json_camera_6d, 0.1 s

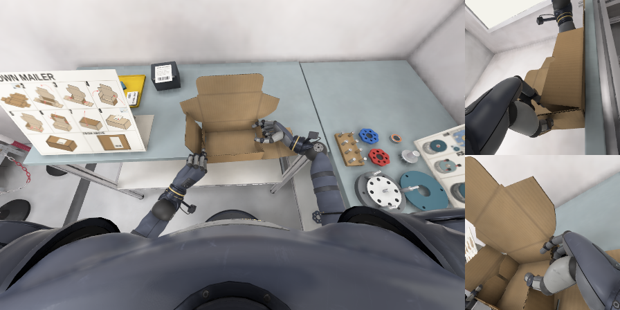R 95 -82 635, -97 17 15, -10 -92 38, 28, tips 28 20 124, 19 83 126, 6 43 72, -10 40 65, -21 39 59. L -120 -6 589, 3 -84 55, -83 28 48, 12, tips 15 -26 125, 16 -64 128, 6 -44 69, -9 -40 61, -21 -40 55. Base. Head -2 64. Camera 1448, 0 -44 -90
{"right": {"position": [0.095, -0.082, 0.635], "rotation": [-0.204, -0.354, -0.913, -0.098, -0.920, 0.379], "gripper": 0.028, "thumb": [0.028, 0.020, 0.124], "index": [0.019, 0.083, 0.126], "middle": [0.006, 0.043, 0.072], "ring": [-0.010, 0.040, 0.065], "little": [-0.021, 0.039, 0.059]}, "left": {"position": [-0.120, -0.006, 0.589], "rotation": [0.553, 0.469, 0.688, -0.832, 0.283, 0.476], "gripper": 0.012, "thumb": [0.015, -0.026, 0.125], "index": [0.016, -0.064, 0.128], "middle": [0.006, -0.044, 0.069], "ring": [-0.009, -0.040, 0.061], "little": [-0.021, -0.040, 0.055]}, "base": [0.000, 0.000, 0.000], "head": [-0.042, 1.118]}

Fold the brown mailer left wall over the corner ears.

{"right": {"position": [0.099, -0.075, 0.645], "rotation": [-0.205, -0.370, -0.906, -0.092, -0.914, 0.394], "gripper": 0.039, "thumb": [0.015, 0.010, 0.124], "index": [0.015, 0.084, 0.125], "middle": [0.006, 0.044, 0.072], "ring": [-0.010, 0.040, 0.065], "little": [-0.021, 0.039, 0.059]}, "left": {"position": [-0.119, -0.005, 0.592], "rotation": [0.510, 0.487, 0.709, -0.860, 0.268, 0.434], "gripper": 0.014, "thumb": [0.015, -0.023, 0.126], "index": [0.016, -0.068, 0.128], "middle": [0.006, -0.044, 0.069], "ring": [-0.010, -0.040, 0.061], "little": [-0.021, -0.040, 0.055]}, "base": [0.000, 0.000, 0.000], "head": [-0.042, 1.118]}
